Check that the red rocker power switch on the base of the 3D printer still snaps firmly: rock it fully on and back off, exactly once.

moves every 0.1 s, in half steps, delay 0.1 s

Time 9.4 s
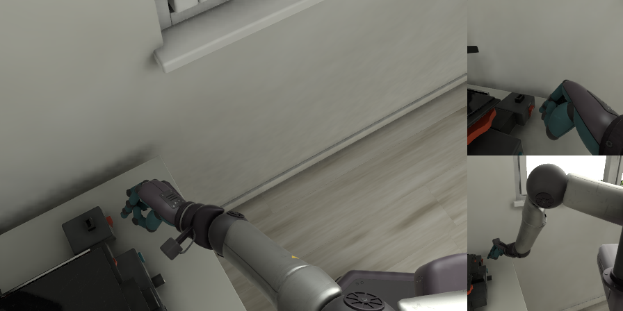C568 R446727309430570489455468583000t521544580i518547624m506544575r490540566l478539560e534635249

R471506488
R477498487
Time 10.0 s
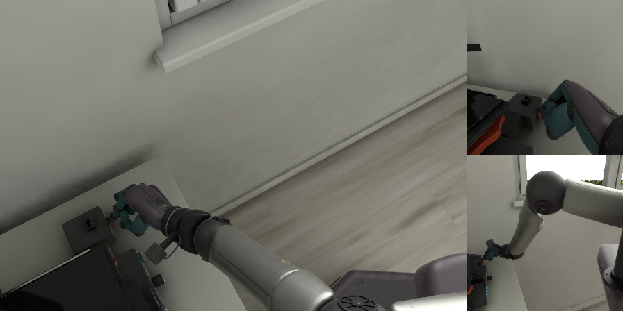C568 R442728308430571489455468584000t521544580i518546624m506544575r490540566l478539560e534638249

Ri499503501
hold
hold
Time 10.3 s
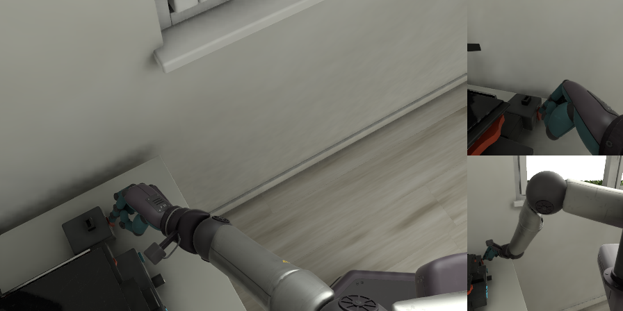C568 R442728308430571490455468584000t521544580i518545624m506544575r490540566l478539560e534638249

R504502498i499505502
R515506504i499506502e498508499
R520514507e498510503
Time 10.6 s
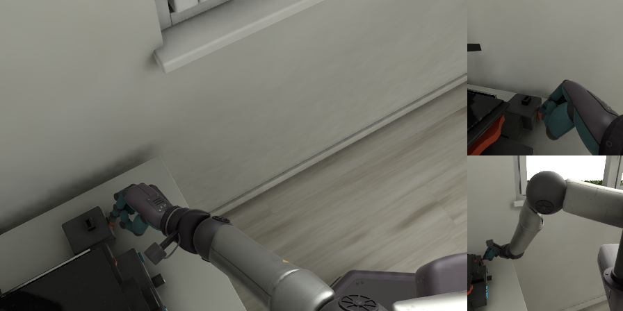C568 R442728308430570489455468583000t521544580i517547624m506544575r490540566l478539560e534638249

R521522511e496520502
R515524507i500499500e496522502
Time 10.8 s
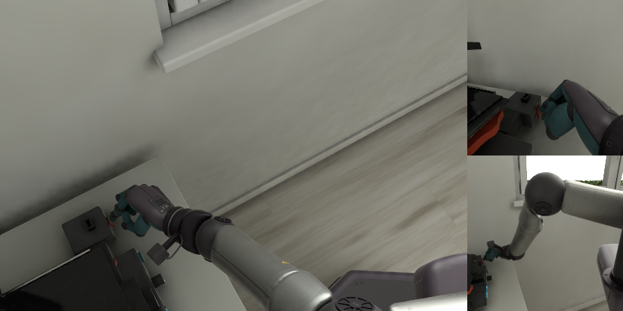C568 R444730308430571489455468583000t521544580i517551625m506544575r490540566l478539560e533639249

R506526502i500497499
R494520495
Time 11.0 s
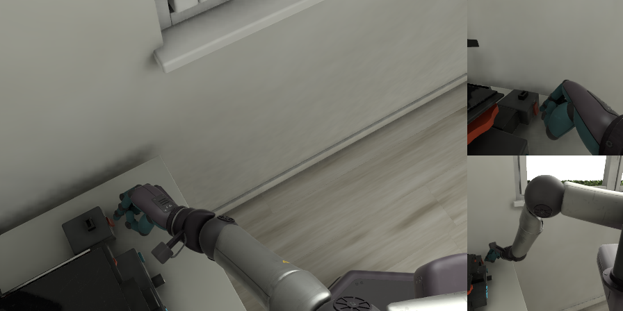C568 R444732309430570489455468583000t521544580i517549625m506544575r490540566l478539560e533641249

R486512492
R480504487
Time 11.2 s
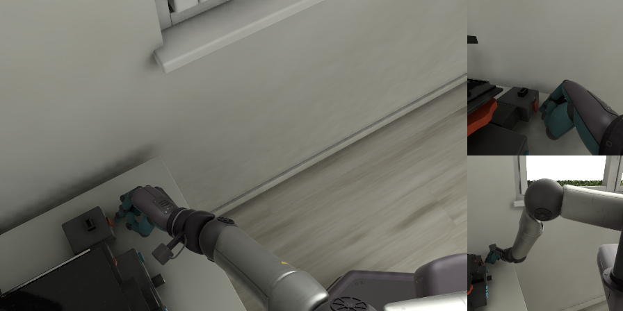C568 R444733309430571489455468583000t521544580i517548625m506544575r490540566l478539560e533642249

R481502485
R481500485
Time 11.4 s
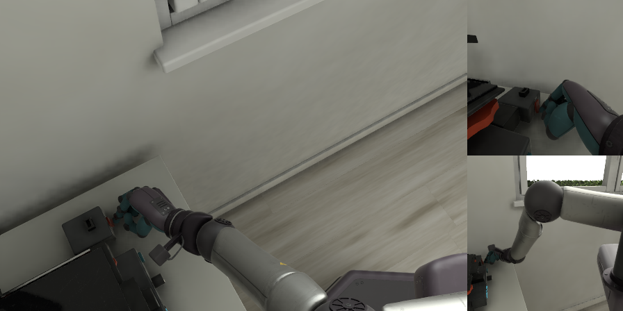C568 R443734308430571489455468584000t521544580i517547624m506544575r490540566l478539560e533643249

hold
hold
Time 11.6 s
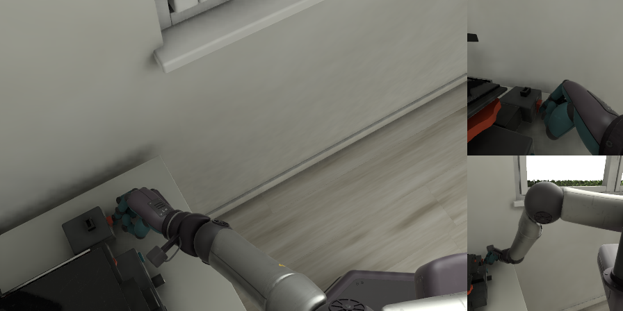C568 R442734308430571490455468584000t521544580i517547624m506544575r490540566l478539560e533643248

R490496490i500501500
R490496487
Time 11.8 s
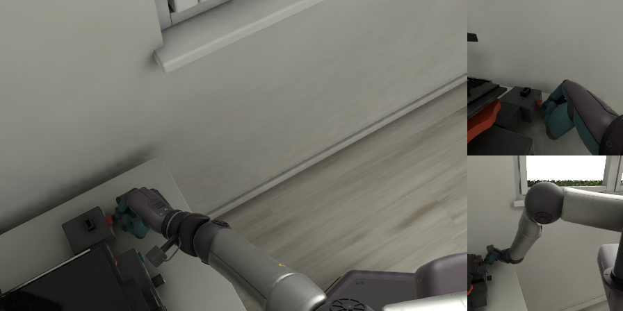C568 R442734308430571490455468584000t521544580i517547624m506544575r490540566l478539560e533643248

Ri500502501
Ri499503501
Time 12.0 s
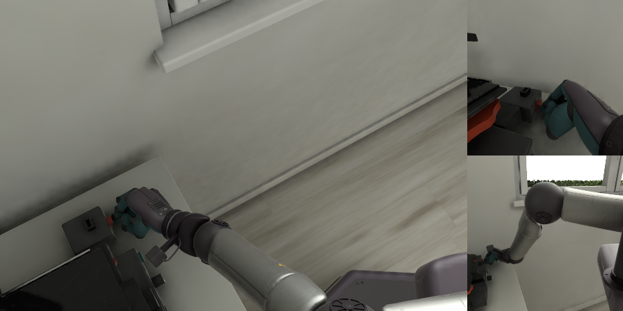C568 R442734308430571490455468584000t521544580i517547624m506544575r490540566l478539560e533643248

R491496488
R492494491i500501500
R506492499i500502501
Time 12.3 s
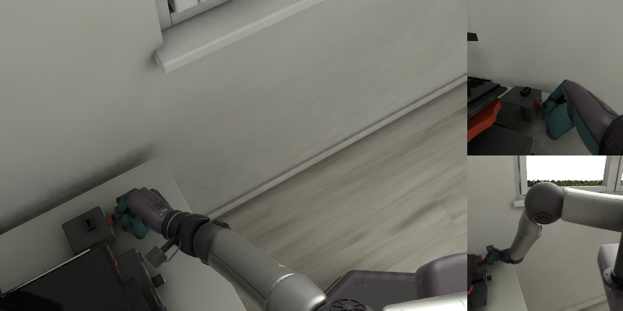C568 R442734308430571490455468584000t521544580i517548624m506544575r490540566l478539560e533643248

R522486507i500503501
R543472513499504502500
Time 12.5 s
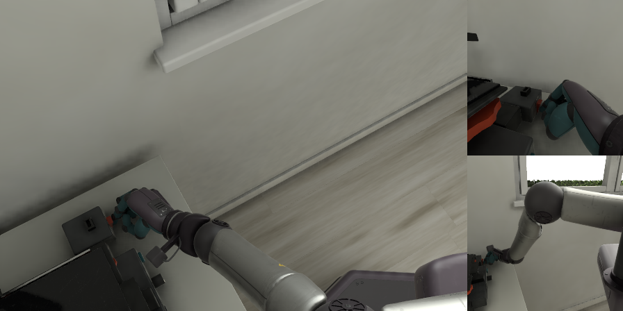C568 R442733308430571489455468583000t521544580i517550625m506544575r490540566l478539560e533642249

R565456517497512498500i500498499
R581436516494520495500e522408494
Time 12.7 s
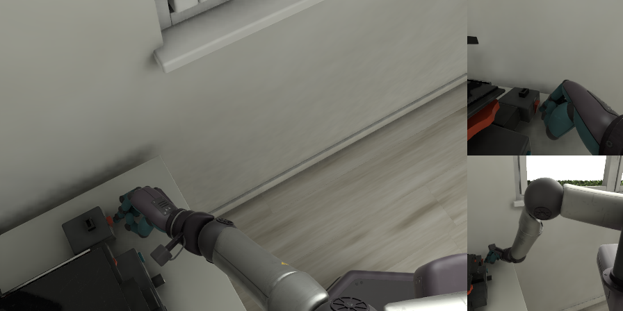C568 R446731309430571490457469584000t521544580i518547624m506544575r490540566l478539560e533638248

R587422511494524495500i500501500e532382507
R582422505494522495500i500502501e538380516
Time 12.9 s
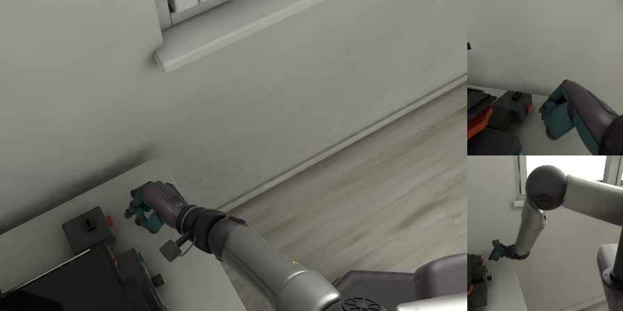C568 R453725311430571494462471588000t521544580i518546624m506544575r490540566l478539560e536630248

R568432500494520495500i500502501e539396515
R545452497
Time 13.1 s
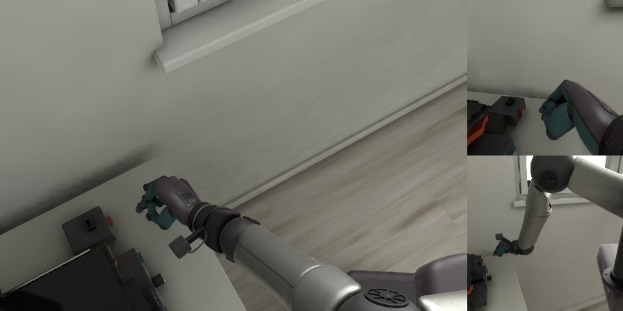C568 R459719311431572496467472590000t521544580i518547624m506544575r490540566l478539560e539621250

R528470496497508498500
R514484498
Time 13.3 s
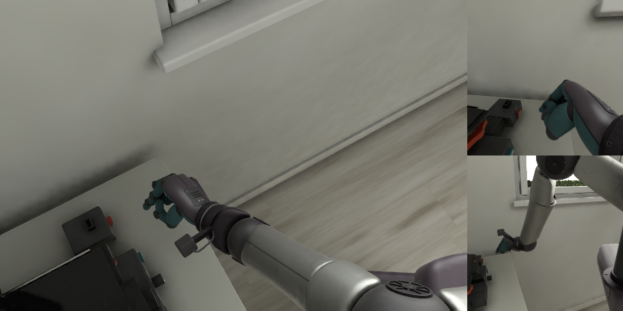C568 R462716311431573498469474591000t521544580i518547624m506544575r490540566l478539560e541616250

R506492499498502499500
hold
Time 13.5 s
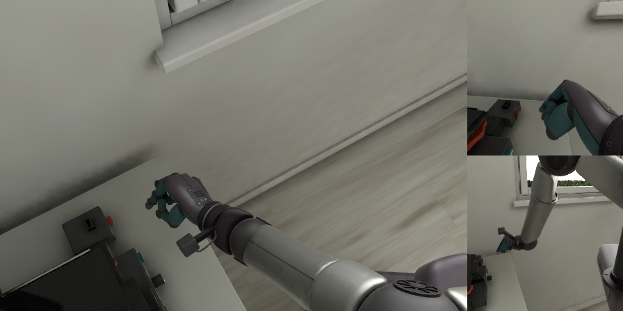C568 R462716311432573498469474592000t521544580i518547624m506544575r490540566l478539560e541615250

hold
hold
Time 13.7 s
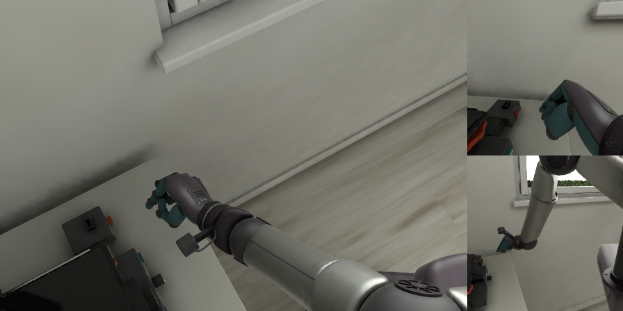C568 R462716311432573498470474592000t521544580i518547624m506544575r490540566l478539560e541615250

R503498500i499501500
Rt500500508i499509503m500500504r500500501
Rt498492529i499527505m499501520r500499513l501498505
Rt496468543i499545503m498522542r499507537l500500526
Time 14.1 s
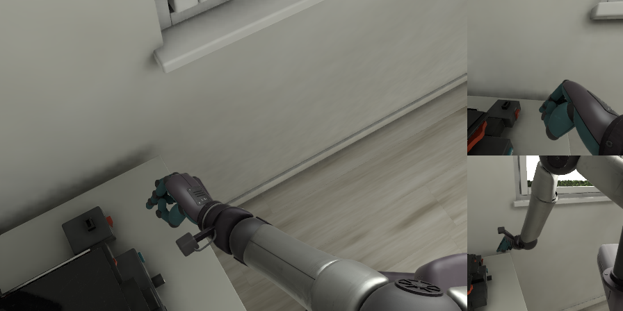C568 R462716311432573498470474592000t521544584i517551625m506543577r490540567l478539560e541615250

Rt495449534i502549498m498555545r497544553l497525546
Rt497454516i505533496m499554529r498561542l493559539
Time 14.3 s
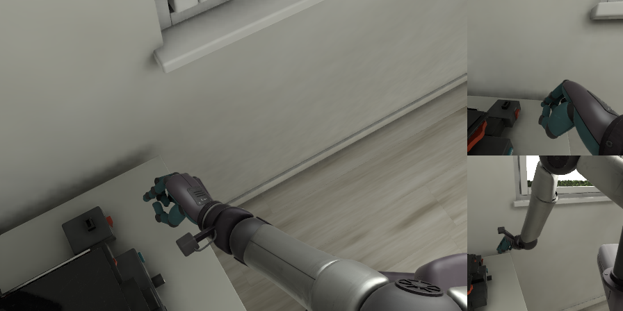C568 R462716311432573498470474592023t518528617i516580629m505552607r489540592l479536576e541615250

Rt498471501i504517496m500537509r499553518l494563517
Rt499488498m500518500r500531500l498539498
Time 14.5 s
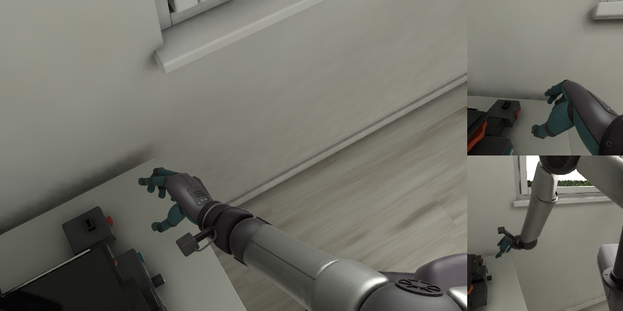C568 R462716311432573498470474592079t516499625i518600626m504588626r488575622l474561606e541615250

Ri501503499r500514498l500514495
Rl500506497
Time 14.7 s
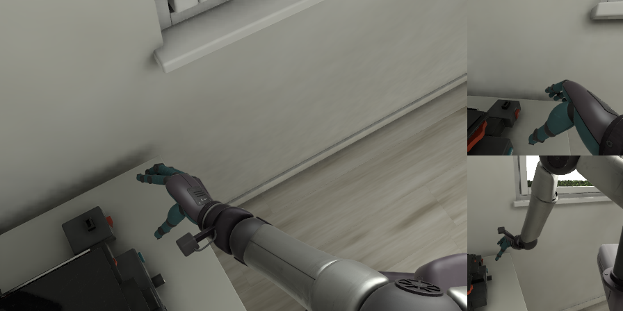C568 R462716311432573498470474592096t515489623i520604625m504603626r488603622l472599605e541615250

hold
hold
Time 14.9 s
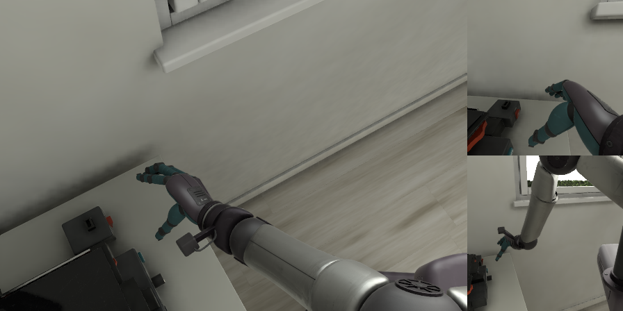C568 R462716311432573498470474592096t515488623i521605624m504606626r488607622l472603603e541615250

hold
hold
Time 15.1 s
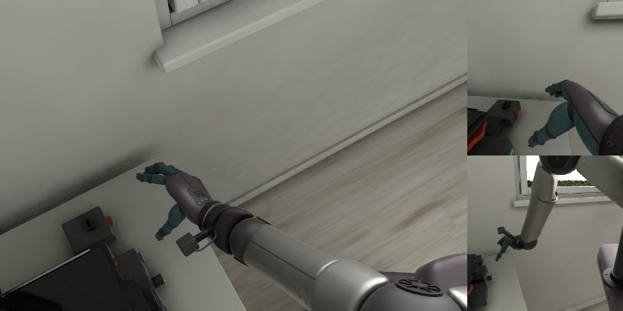C568 R462716311432573498470474592096t515488623i521605624m504606626r488607622l472604602e541615250

hold
hold
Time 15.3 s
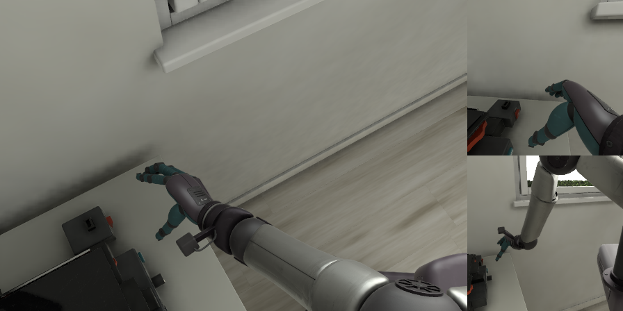C568 R462716311432573498470474592096t515488623i521605624m504606626r488607622l472604602e541615250

hold
hold
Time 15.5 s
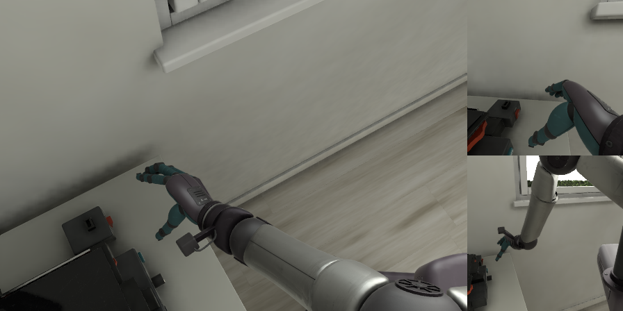C568 R462716311432573498470474592096t515488623i521605624m504606626r488607622l472604602e541615250

hold
hold
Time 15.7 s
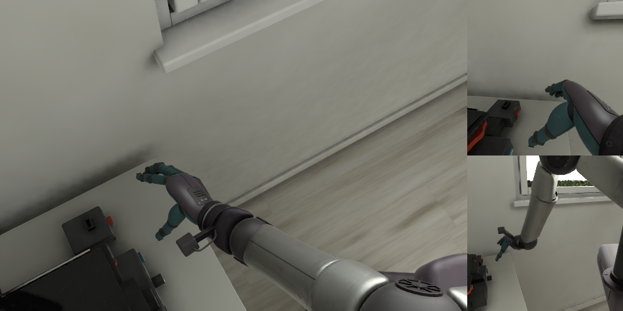C568 R462716311432573498470474592096t515488623i521605624m504606626r488607622l472604602e541615250

done
